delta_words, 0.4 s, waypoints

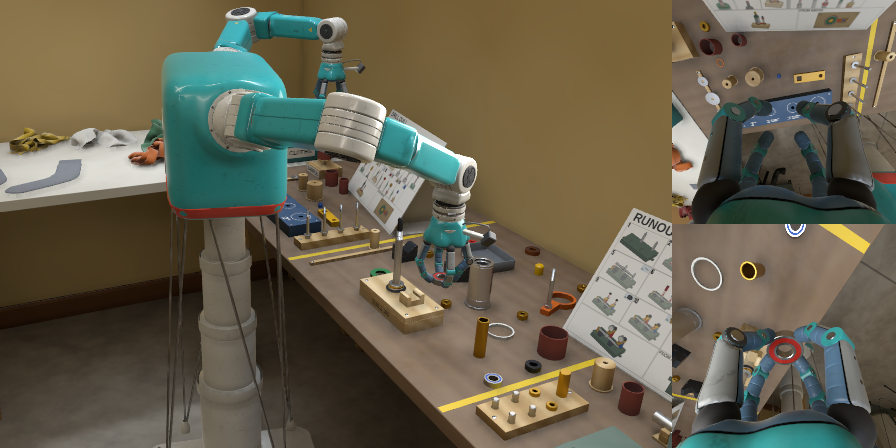R 223 598 1210, 0 100 1, -100 0 -10, 32, tips 0 -22 122, 24 0 122, 0 24 122, -22 0 122. L -3 447 2011, 0 100 0, 87 0 -49, 40, tips 0 27 123, 27 0 123, 0 -26 123, -27 0 123. Base. Camera 771, 1 38 93, 100 -3 0

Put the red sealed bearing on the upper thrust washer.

R left 49 up 73 away 137 ccw 15 close 15t500515493i480500491m500479490r521500490 L right 0 open 1t500500500i500500500m500500500r499500500 B500500500
